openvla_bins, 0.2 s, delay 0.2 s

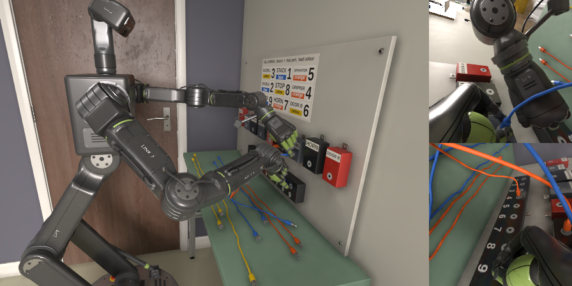R 258 154 862, 64 71 30, -12 -29 95, 0, tips 15 42 123, 17 53 126, 6 44 68, -10 41 60, -22 41 54. L 264 35 836, 53 76 37, -23 -29 93, 2, tips 18 -35 124, 16 -57 126, 7 -46 63, -10 -42 56, -22 -42 51. Base. Camera 497, 2 -96 -29

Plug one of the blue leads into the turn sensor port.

128 128 128 128 128 128 0 128 128 128 128 128 128 128 128 128 128 128 128 128 128 128 128 128 128 128 128 128 16 128 135 130 127 121 130 128 128 128 128 128 128 128 128 128 128 128 128
